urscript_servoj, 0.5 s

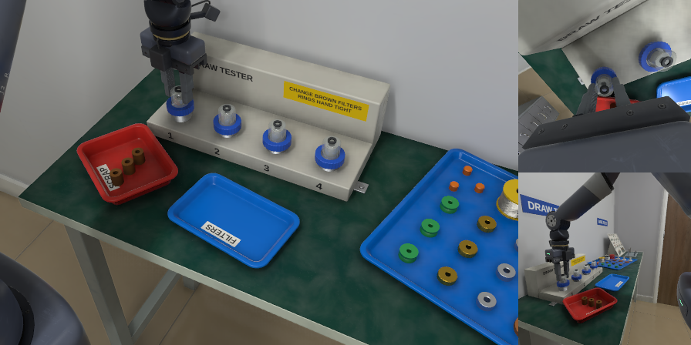R joints -11 56 66 0 58 -168, 606 109 92, 0 1 -100, -3 -100 -1, 30. Torso joints 537. Base. Camera -19 -460 722, 60 37 -71, 53 -85 0
servoj([-0.1934, 0.9802, 1.1500, 0.0069, 1.0054, -2.9251])
rq_move(185)
set_torso([0.537])
set_base([0.000, 0.000, 0.0000])

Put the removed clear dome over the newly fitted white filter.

servoj([-0.1940, 0.9948, 1.1515, 0.0069, 0.9876, -2.9245])
rq_move(191)
set_base([0.000, 0.000, -0.0003])
